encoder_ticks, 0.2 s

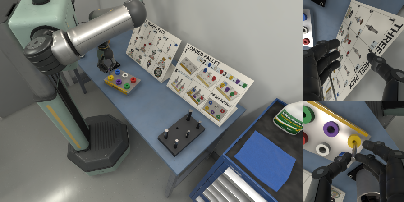R joints 103 -13 -105 124 -68 1 56, 238 80 928, 0 0 -100, -98 19 0, 4, tips 0 -12 146, 23 25 146, 0 10 143, -23 25 146. L joints 143 48 -133 113 -78 30 16, 475 311 1125, -1 -1 -100, 63 78 -1, 50, tips 0 34 145, 23 -33 146, 0 -33 146, -23 -33 147. Torso joints 763. Base. Camera 328 -810 1667, 13 61 -78, 98 -20 0
3219,1904,849,3458,1277,2054,2687,4,0,-12,146,23,25,146,0,10,143,-23,25,146,3673,2599,538,3333,1162,2392,2227,50,0,34,145,23,-33,146,0,-33,146,-23,-33,147,763,0,0,2048

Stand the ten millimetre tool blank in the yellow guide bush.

3235,1852,851,3461,1247,2037,2741,0,0,5,138,23,25,146,0,-8,134,-23,25,146,3674,2601,538,3333,1161,2392,2226,49,0,34,145,23,-32,146,0,-34,146,-23,-32,147,763,0,0,2048
